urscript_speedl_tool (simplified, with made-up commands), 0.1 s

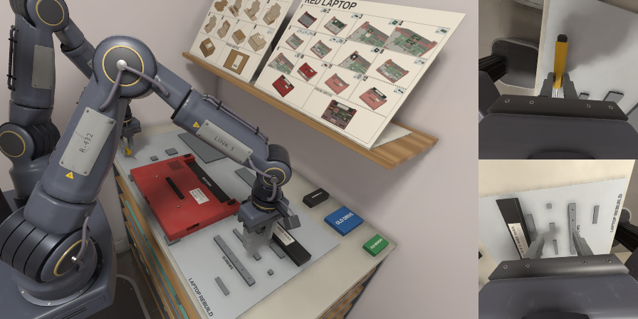R 97 518 431, 0 100 0, -82 0 -57, 58. L -382 577 870, -1 100 0, 72 0 70, 19. Base. Camera 620, 5 55 83, 100 -10 0

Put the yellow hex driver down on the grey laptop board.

right: speedl(in_tool([-0.001, 0.003, -0.002, 0.00, 0.00, 0.00]), a=5)
right: rq_move(121)
left: speedl(in_tool([0.003, -0.002, 0.049, 0.00, 0.00, 0.00]), a=5)
left: rq_move(223)
set_base([0.000, 0.000, 0.00])
